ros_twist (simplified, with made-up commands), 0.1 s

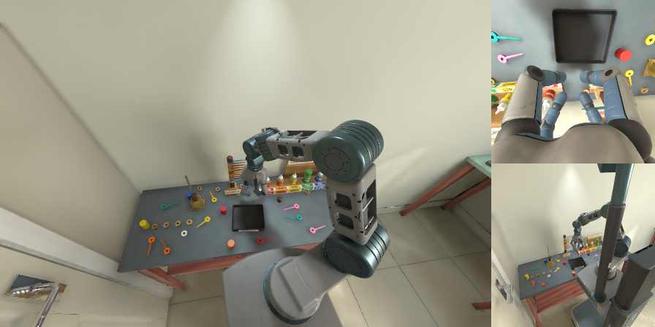R 437 10 144, 3 0 -100, 83 55 2, 40, tips 0 -30 157, 30 0 157, 0 29 157, -30 0 157. Base. Camera 18 145 787, 66 -16 -73, -23 -97 0

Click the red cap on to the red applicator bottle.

twist: {linear: {x: -0.009, y: 0.230, z: -0.031}, angular: {x: -0.02, y: 0.02, z: -0.03}}
gripper: {position: 0.040}
thumb: {thumb_x: 0.000, thumb_y: 0.000, thumb_z: 0.000}
index: {index_x: 0.000, index_y: 0.000, index_z: 0.000}
middle: {middle_x: 0.000, middle_y: 0.000, middle_z: 0.000}
ring: {ring_x: 0.000, ring_y: 0.000, ring_z: 0.000}
cmd_vel: {linear: {x: 0.000, y: 0.000}, angular: {z: 0.00}}
